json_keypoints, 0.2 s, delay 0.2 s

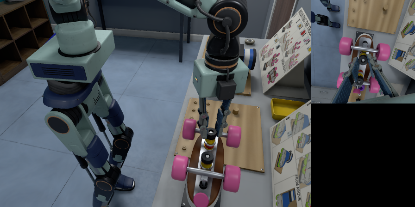R 501 -299 253, 0 0 -100, 94 33 0, 25. Base. Camera 462 -741 684, -17 76 -63, 98 18 -4
{"arm": {"points": [500.8, -299.5, 373.5, 479.6, -307.0, 253.4, 522.4, -292.0, 253.5]}, "base": [0.0, 0.0, 0.000]}

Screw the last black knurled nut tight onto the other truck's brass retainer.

{"arm": {"points": [501.1, -299.8, 374.4, 493.2, -294.8, 254.4, 510.1, -305.6, 254.5]}, "base": [0.0, 0.1, 0.000]}
